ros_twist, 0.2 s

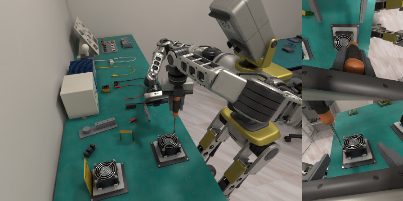R 382 -81 125, 11 92 -38, 99 -12 0, 110. L 354 -10 218, 0 0 -100, -94 33 0, 29. Base. Camera 649 517 694, -28 -76 -59, -93 37 -3

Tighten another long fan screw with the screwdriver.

right_twist: {linear: {x: 0.000, y: 0.000, z: 0.000}, angular: {x: 0.00, y: 0.00, z: 0.00}}
right_gripper: {position: 0.110}
left_twist: {linear: {x: 0.002, y: 0.002, z: 0.000}, angular: {x: -0.01, y: -0.03, z: -2.05}}
left_gripper: {position: 0.000}
cmd_vel: {linear: {x: 0.000, y: 0.000}, angular: {z: 0.00}}
